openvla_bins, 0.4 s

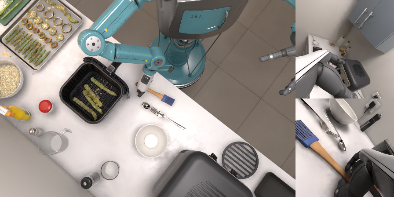R -21 -55 1253, -10 13 99, -49 86 -16, 16, tips 17 25 107, 17 69 108, 6 43 74. L 364 -67 726, -81 57 16, -59 -80 -12, 96, tips 15 12 123, 21 -106 124, 4 -106 125. Camera 1221, 0 -18 -98

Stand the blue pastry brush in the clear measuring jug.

128 128 128 128 128 128 25 129 132 128 129 124 128 128 128 128 128 128 128 128 128 128 255 128 128 128 128 128 128 128 128 128
